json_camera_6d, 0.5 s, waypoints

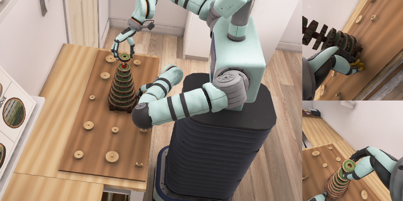R -107 -178 1257, 3 90 43, -95 16 -28, 41, tips 13 11 105, 20 65 106, 6 64 106. L -26 0 1429, -12 76 64, 98 18 -3, 11, tips 13 -27 105, 18 -50 106, 3 -53 105. Base. Camera 1083, 10 -69 -72
{"right": {"position": [-0.107, -0.178, 1.257], "rotation": [0.321, 0.399, -0.859, -0.947, 0.164, -0.278], "gripper": 0.041, "thumb": [0.013, 0.011, 0.105], "index": [0.020, 0.065, 0.106], "middle": [0.006, 0.064, 0.106]}, "left": {"position": [-0.026, 0.000, 1.429], "rotation": [0.141, -0.624, 0.769, 0.983, 0.182, -0.033], "gripper": 0.011, "thumb": [0.013, -0.027, 0.105], "index": [0.018, -0.050, 0.106], "middle": [0.003, -0.053, 0.105]}, "base": [0.000, 0.000, 0.000]}

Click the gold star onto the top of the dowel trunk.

{"right": {"position": [-0.110, -0.162, 1.275], "rotation": [0.321, 0.398, -0.859, -0.946, 0.164, -0.278], "gripper": 0.037, "thumb": [0.013, 0.015, 0.105], "index": [0.019, 0.063, 0.106], "middle": [0.006, 0.062, 0.105]}, "left": {"position": [-0.027, 0.001, 1.430], "rotation": [0.141, -0.625, 0.768, 0.983, 0.179, -0.034], "gripper": 0.000, "thumb": [0.012, -0.034, 0.104], "index": [0.018, -0.042, 0.106], "middle": [0.003, -0.048, 0.106]}, "base": [0.000, 0.000, 0.000]}
